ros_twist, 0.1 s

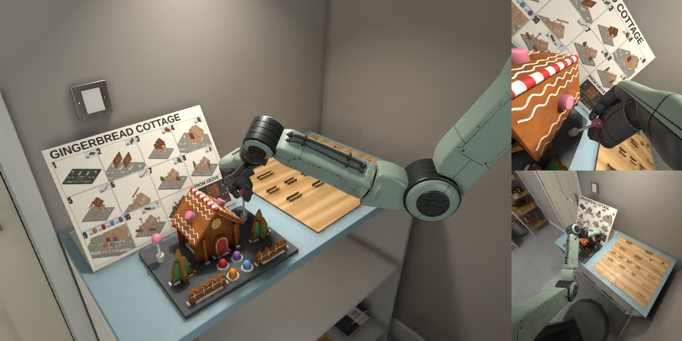R 525 418 89, 12 -20 -97, 96 27 7, 13, tips 19 39 148, 30 69 150, 8 73 150, -13 52 67. Camera -253 689 631, 80 -32 -50, -39 -92 -4

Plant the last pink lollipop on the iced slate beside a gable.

twist: {linear: {x: -0.008, y: -0.002, z: -0.002}, angular: {x: 0.00, y: 0.00, z: 0.00}}
gripper: {position: 0.000}
thumb: {thumb_x: 0.000, thumb_y: 0.000, thumb_z: 0.000}
index: {index_x: 0.000, index_y: 0.000, index_z: 0.000}
middle: {middle_x: 0.000, middle_y: 0.000, middle_z: 0.000}
ring: {ring_x: 0.000, ring_y: 0.000, ring_z: 0.000}
